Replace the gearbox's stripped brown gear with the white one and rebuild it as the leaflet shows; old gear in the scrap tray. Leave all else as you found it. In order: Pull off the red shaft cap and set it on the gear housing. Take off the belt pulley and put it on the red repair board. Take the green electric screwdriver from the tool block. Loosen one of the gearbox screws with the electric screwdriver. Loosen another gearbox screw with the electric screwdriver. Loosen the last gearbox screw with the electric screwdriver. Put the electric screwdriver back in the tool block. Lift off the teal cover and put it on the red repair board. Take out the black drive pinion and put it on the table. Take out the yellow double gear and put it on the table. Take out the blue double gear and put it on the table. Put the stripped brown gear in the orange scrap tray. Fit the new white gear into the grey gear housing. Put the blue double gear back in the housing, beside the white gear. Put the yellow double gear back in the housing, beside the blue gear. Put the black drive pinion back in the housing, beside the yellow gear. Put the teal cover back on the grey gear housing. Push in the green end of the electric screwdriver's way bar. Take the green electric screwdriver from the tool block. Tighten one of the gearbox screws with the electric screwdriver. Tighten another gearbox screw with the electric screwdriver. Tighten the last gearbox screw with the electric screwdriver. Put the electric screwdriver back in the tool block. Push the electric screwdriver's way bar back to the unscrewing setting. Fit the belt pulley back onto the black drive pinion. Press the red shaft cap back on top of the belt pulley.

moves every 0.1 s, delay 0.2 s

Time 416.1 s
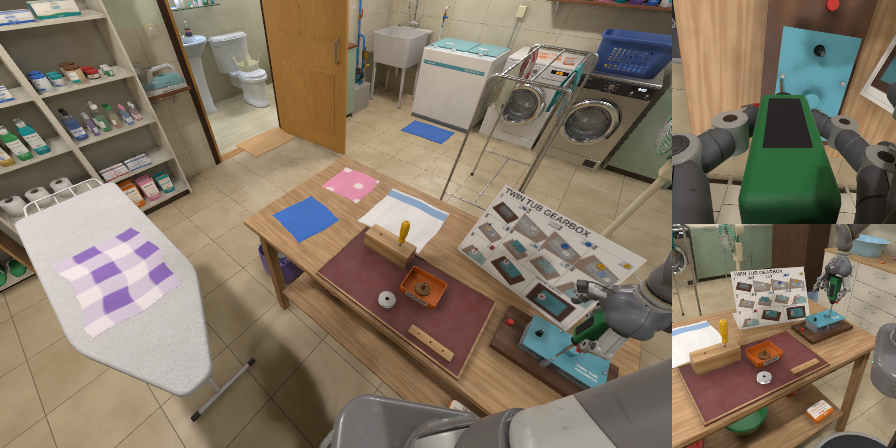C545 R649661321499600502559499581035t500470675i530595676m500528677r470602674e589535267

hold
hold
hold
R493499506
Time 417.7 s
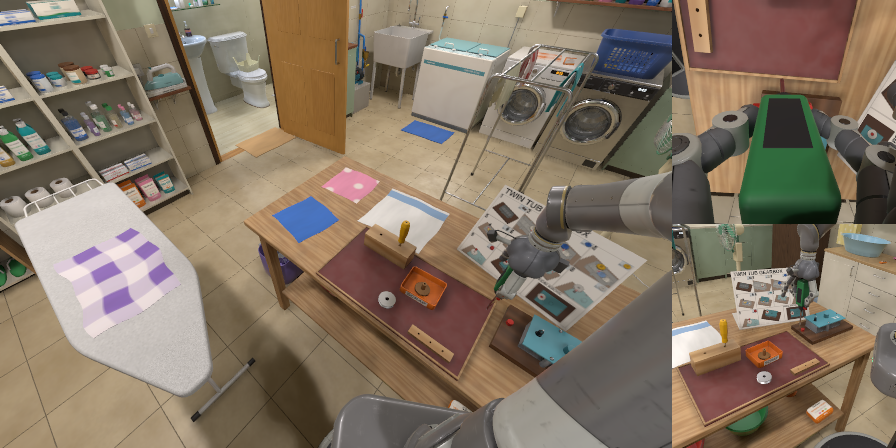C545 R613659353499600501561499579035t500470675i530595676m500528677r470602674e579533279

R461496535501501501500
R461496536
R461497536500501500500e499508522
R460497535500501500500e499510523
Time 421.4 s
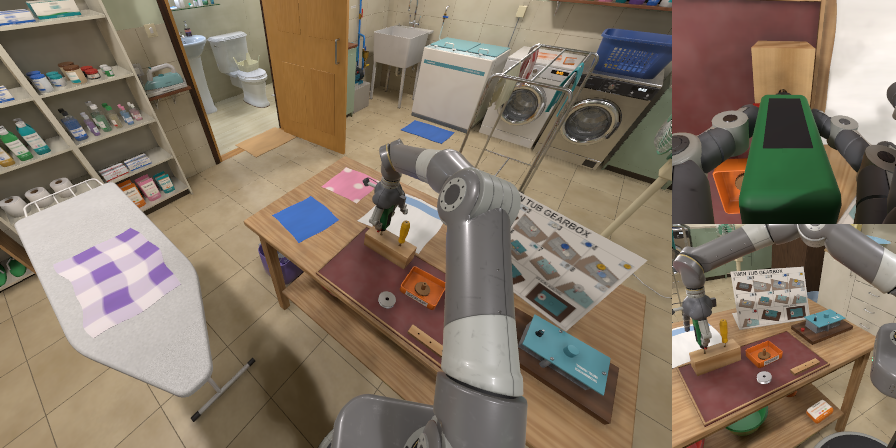C545 R543682435500600502567498574035t500470675i530595676m500528677r470602674e560578342

R500501499t500513497m500480494r500503498
Rt500499500m500499500r500501500
Rt500498500m500501500
Rt500497500m500502500
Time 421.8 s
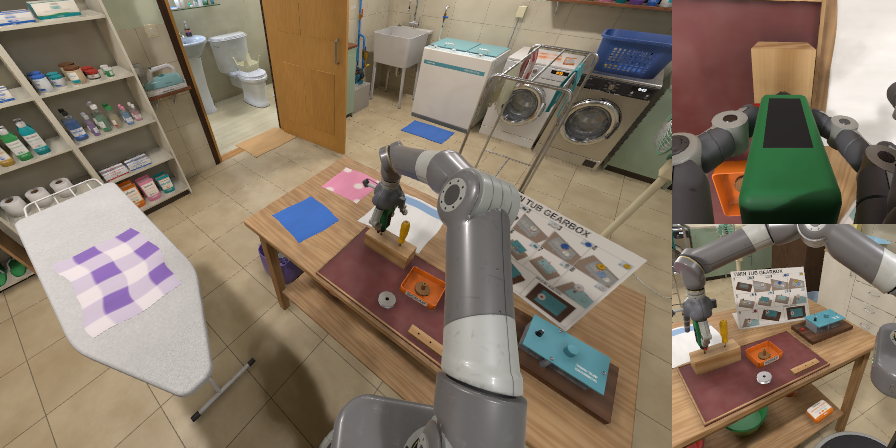C545 R543683435500600503567498574036t500469675i530595676m500529678r470601675e560578343

Rt500497500m500503500
Rt500492500i500508496m500508500r500507496
Rt500485500i500517491m500515500r500513491
Rt500487500i500517491m500513500r500511492
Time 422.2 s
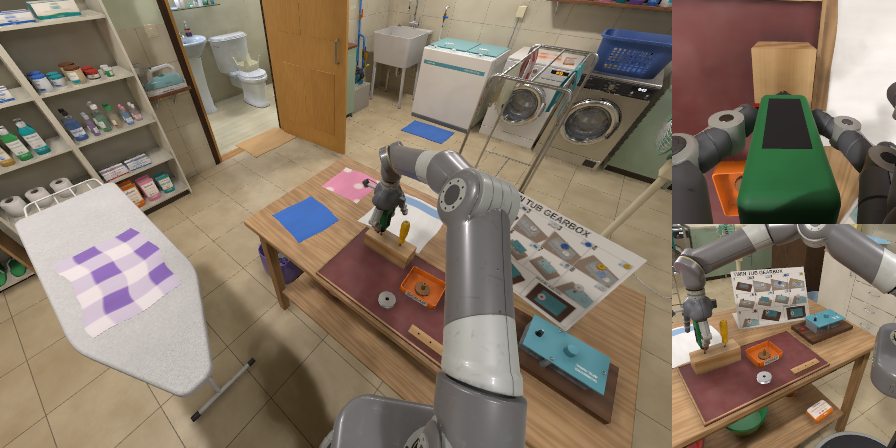C545 R543683435500600502567498574042t500466675i530595676m500532678r470602674e560578342

R500500500i500516490r500510493
Ri500514489m500503500r500512491
Ri500511491r500510492
Ri500508493r500507494
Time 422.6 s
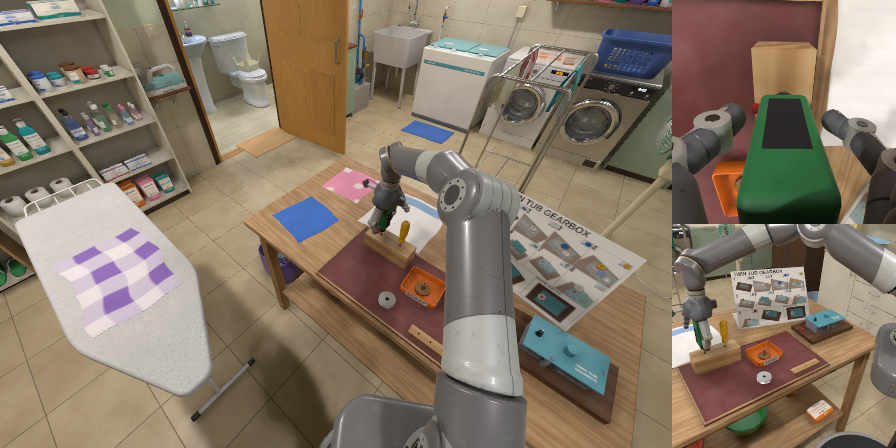C545 R543683435500600502567498574068t500453675i530614666m500545678r470616665e560578343

hold
hold
R503503499499505500500
R505506497498510500500
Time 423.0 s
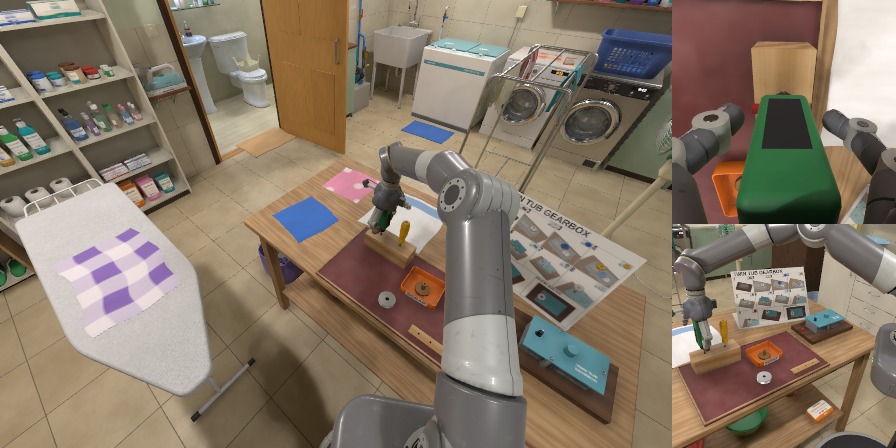C545 R543683435500600502567498574069t500452675i530624657m500545678r470624658e560578343

R505507497498512501500e504504500
R504505498499511501500e505504501
R503503498
R500501499500502500500
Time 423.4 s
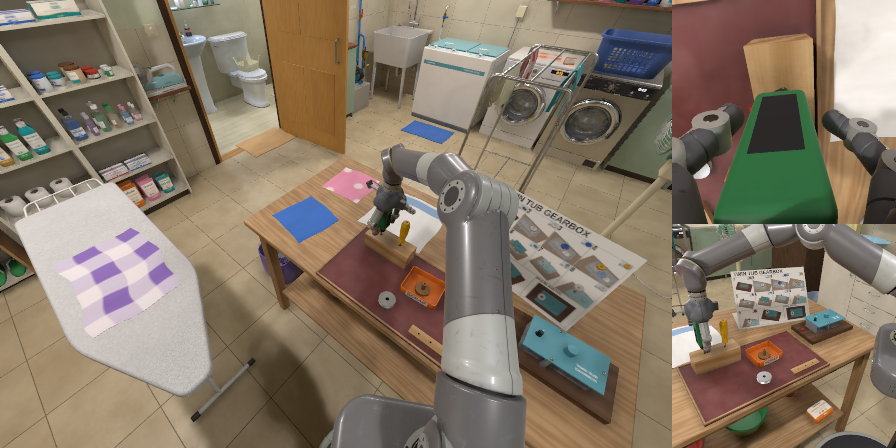C545 R545685434500600500577500564069t500452675i530624657m500545678r470624657e561580343

hold
Rt500504500m500496500
Rt500512500m500488500
Rt500503500i500499501m500495499
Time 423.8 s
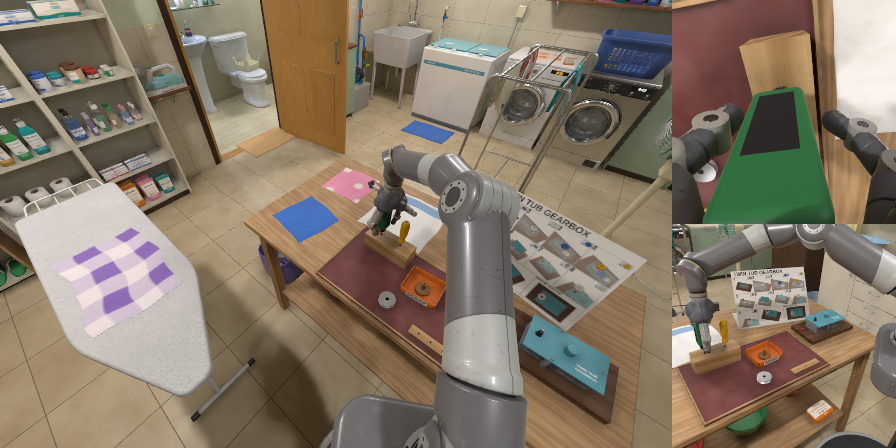C545 R545686434500600500579500561069t500452675i530624657m500545678r470624657e561580343

Rt500502500i500501500m500498500
Rt500500501m500499500
Rt500505500i500498502m500492499r500499501
Rt500503500i500499500m500497500r500500499
Rt500505500i500500499m500497500
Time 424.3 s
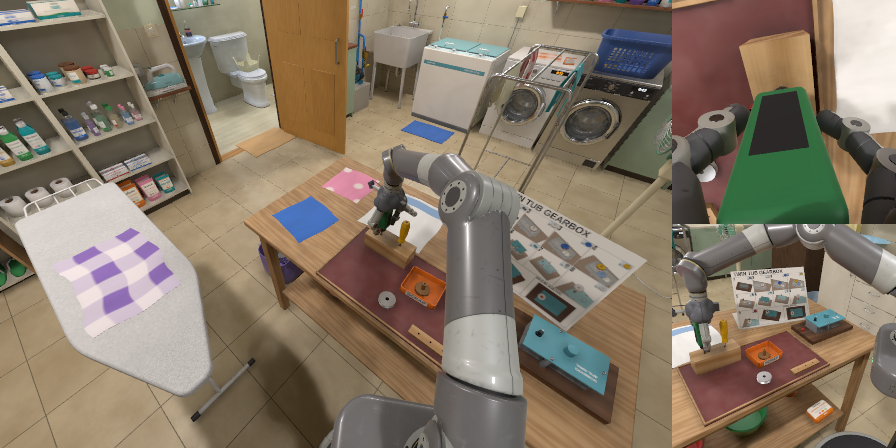C545 R545686434500600500579500561058t500458676i530625657m500539678r470624657e561580343

Ri500501500m500497500r500500499
Rt500504499i500497503m500495499r500499500
Rt500506499i500497503m500493499r500499500
Rt500507499i500494505m500493499r500499500
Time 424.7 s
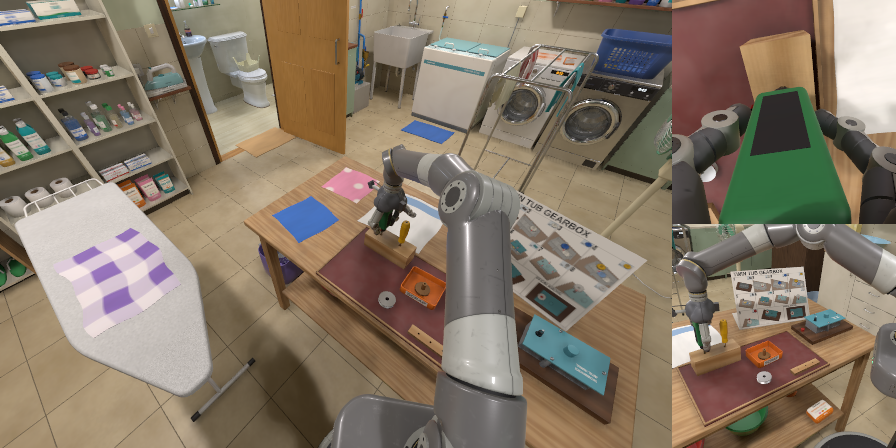C545 R545686434500600500579500561050t500461676i530624657m500534678r470620661e561580343

Rt500507499i500492506m500492499r500501500
Rt500508499i500492506m500491498r500501499
Rt500508499i500492506m500489498r500500499
R500500500i500492505m500491498r500495504
